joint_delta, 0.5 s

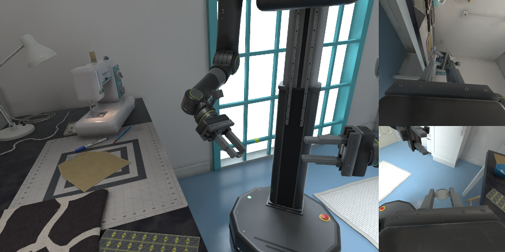R joints -5 5 84 66 -66 79, 420 -109 857, 33 79 -51, 94 -28 18, 37. L joints 1 4 63 100 -78 -27, 412 66 893, 26 -97 0, 0 0 100, 40. Torso joints 889. Camera 969 60 1193, -79 -46 -41, -47 88 -7

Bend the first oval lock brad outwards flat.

R389543550606694526463 L502500498502499499500
